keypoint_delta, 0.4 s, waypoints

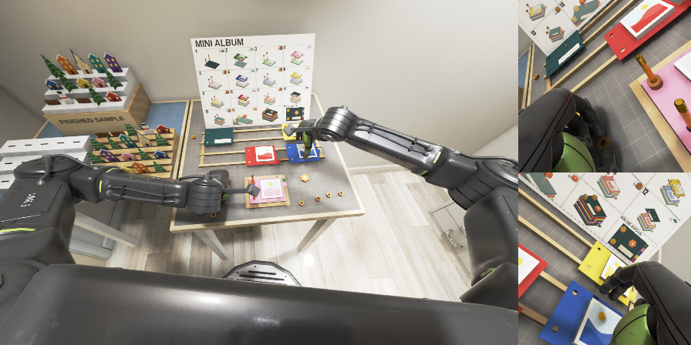R 152 499 438, 0 100 1, -9 -1 100, 68, tips 15 5 124, 23 89 126, 6 88 125, -10 40 66, -21 39 60. L -107 551 280, 0 100 0, 10 0 -100, 2, tips 18 -34 106, 19 -58 107, 7 -43 70, -9 -40 62, -21 -39 56. Base. Head 5 57. Camera 546, 0 84 55, 100 0 0

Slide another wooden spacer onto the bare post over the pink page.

R500500500501500496500500505t500499500i500500500m500499500r500500500l500500500 L512467497501500505500500496t500495498i501506498m500500495r499500496l500499497 B500500500
